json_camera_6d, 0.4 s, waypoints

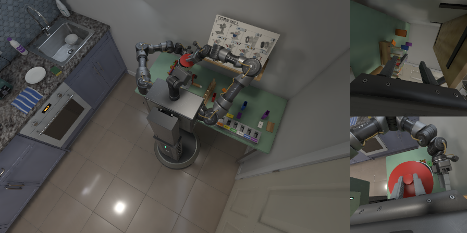R 101 -436 1361, -59 -2 81, 47 -82 32, 25. L 199 -481 1574, 85 53 1, 13 -19 -97, 59. Base. Camera 1489, -5 -38 -92
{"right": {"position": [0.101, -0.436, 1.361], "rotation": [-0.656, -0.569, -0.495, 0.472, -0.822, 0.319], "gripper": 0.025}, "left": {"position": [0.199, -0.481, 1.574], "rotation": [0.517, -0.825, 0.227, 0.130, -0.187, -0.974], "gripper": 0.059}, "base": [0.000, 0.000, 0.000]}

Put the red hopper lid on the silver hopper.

{"right": {"position": [0.082, -0.451, 1.409], "rotation": [-0.651, -0.571, -0.501, 0.476, -0.821, 0.317], "gripper": 0.000}, "left": {"position": [0.200, -0.481, 1.573], "rotation": [0.518, -0.825, 0.227, 0.130, -0.187, -0.974], "gripper": 0.059}, "base": [0.000, 0.000, 0.000]}
